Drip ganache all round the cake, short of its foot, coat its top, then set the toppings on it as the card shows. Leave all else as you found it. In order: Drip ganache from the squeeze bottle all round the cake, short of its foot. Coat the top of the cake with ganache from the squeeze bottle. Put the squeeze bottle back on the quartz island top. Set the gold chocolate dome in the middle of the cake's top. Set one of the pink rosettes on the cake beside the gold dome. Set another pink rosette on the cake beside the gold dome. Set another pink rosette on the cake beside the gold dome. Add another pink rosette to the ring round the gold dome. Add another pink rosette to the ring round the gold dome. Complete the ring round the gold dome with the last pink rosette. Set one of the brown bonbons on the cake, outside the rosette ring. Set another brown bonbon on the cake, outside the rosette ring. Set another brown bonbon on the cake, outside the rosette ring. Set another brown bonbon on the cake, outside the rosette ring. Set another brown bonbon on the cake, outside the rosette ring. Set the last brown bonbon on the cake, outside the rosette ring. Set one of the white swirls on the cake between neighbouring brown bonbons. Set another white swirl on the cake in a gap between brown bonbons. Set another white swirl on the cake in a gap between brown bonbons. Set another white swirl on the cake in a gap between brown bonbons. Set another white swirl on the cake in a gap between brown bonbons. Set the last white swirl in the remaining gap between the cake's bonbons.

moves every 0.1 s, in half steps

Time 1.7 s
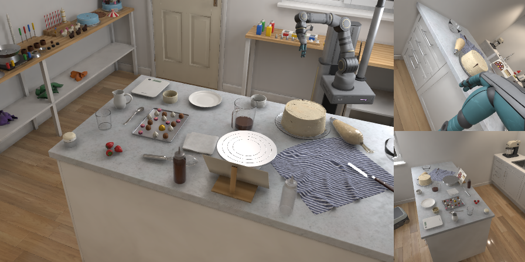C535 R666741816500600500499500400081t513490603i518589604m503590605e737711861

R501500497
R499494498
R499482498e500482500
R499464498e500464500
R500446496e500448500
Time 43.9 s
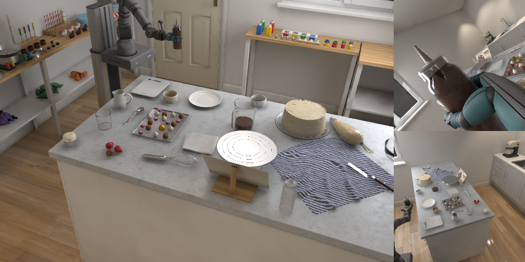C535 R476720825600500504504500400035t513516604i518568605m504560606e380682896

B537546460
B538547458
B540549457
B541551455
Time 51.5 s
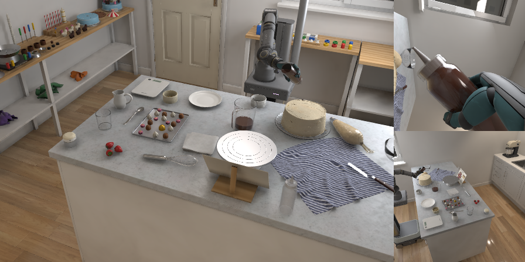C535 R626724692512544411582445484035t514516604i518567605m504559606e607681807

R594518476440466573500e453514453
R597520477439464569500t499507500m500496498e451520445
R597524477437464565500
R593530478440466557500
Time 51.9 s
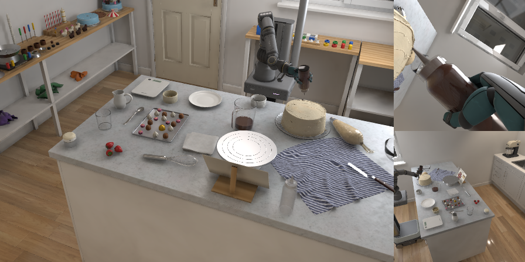C535 R641727688519518403597479515035t514515604i518567605m504560605e600684799

R580536484451472543500
R561536488467480528500
R534526493481488515500
hold
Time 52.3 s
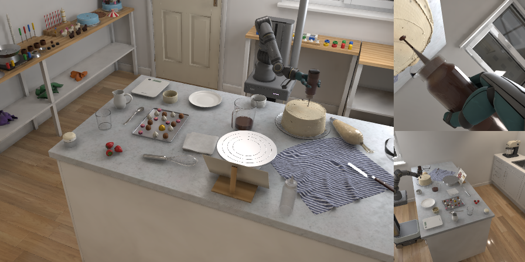C535 R651731686527504404596498527035t514516604i518568605m504560605e596688790

R504506500
R501500502500498500500
hold
R498498501
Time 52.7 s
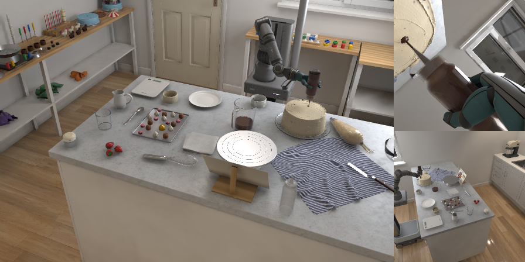C535 R652732686528503404596499528035t514516604i518568605m504560605e595689789

hold
R496498495
R486498478
R473498453501500502500
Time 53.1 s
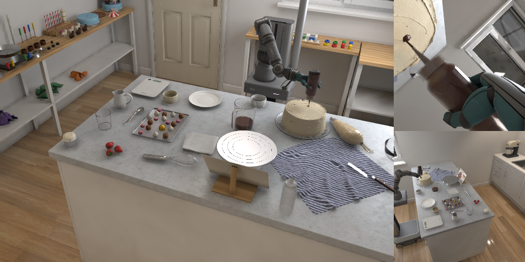C535 R651732684529503404596499528035t514516604i518568605m504560605e595689788

R459498428
R452500412
R454500416
R460500430501502502500
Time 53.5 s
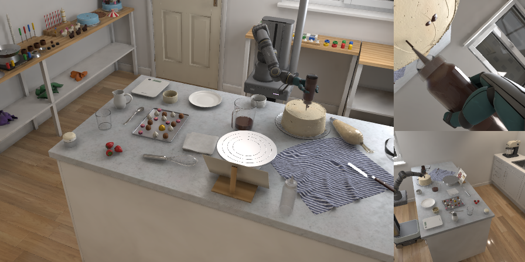C535 R644732671529503404596499529035t514516604i518568605m504560605e591695780

R473498455
R486498478
hold
Rt498506499
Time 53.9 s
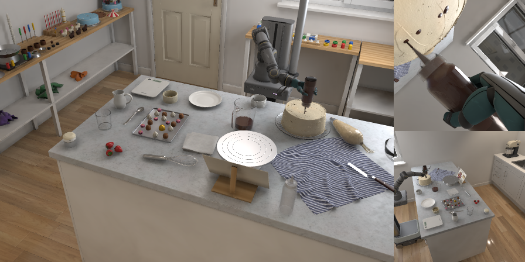C535 R642732667528504404596500528035t514516604i518568605m504560605e591699776

hold
hold
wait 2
R496494502
hold
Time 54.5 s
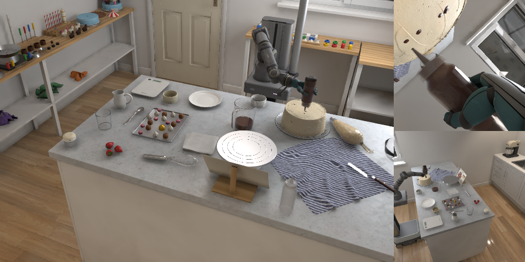C535 R642732667528504404596500528035t513516604i518568605m504560605e591699776

hold
hold
R499498503
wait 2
Rt499508499i500495499m500495498
Rt500514498i499491499m500493498
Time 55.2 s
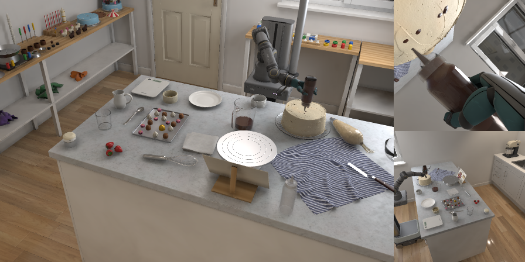C535 R642732667528504404596500528035t513516604i518567605m504560605e591698776

Rt500516497i499491499m500492497
Rt500517497i499491499m500491497
hold
Rt500515497m500490497
